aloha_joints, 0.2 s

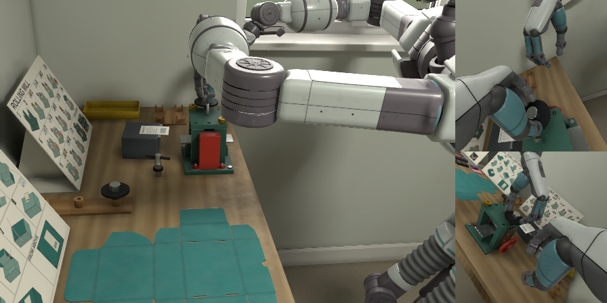R joints 141 85 -118 111 106 -44 -22, 649 -424 197, 11 9 -99, 76 63 14, 37, tips 21 29 153, 33 87 154, 9 86 154. L joints 117 12 -90 88 84 -56 15, 704 -258 201, -2 3 -100, -43 90 3, 45, tips 23 -24 154, 34 -90 154, 9 -90 154. Torso joints 464. Base. Camera 503 1159 758, 8 -88 -47, -99 -11 5
[2.038, 0.201, -1.574, 1.539, 1.464, -0.976, 0.259, 0.38, 0.023, -0.024, 0.154, 0.034, -0.090, 0.154, 0.009, -0.090, 0.154, 2.454, 1.492, -2.061, 1.934, 1.857, -0.768, -0.378, 0.31, 0.021, 0.029, 0.153, 0.033, 0.087, 0.154, 0.009, 0.086, 0.154, 0.464, 0.000, 0.000, 0.000]

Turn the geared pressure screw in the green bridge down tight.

[2.043, 0.196, -1.576, 1.532, 1.472, -0.991, 0.254, 0.38, 0.022, -0.025, 0.153, 0.034, -0.090, 0.154, 0.009, -0.089, 0.154, 2.454, 1.491, -2.061, 1.934, 1.857, -0.767, -0.378, 0.31, 0.021, 0.029, 0.153, 0.034, 0.087, 0.154, 0.009, 0.086, 0.154, 0.464, 0.000, 0.000, 0.000]
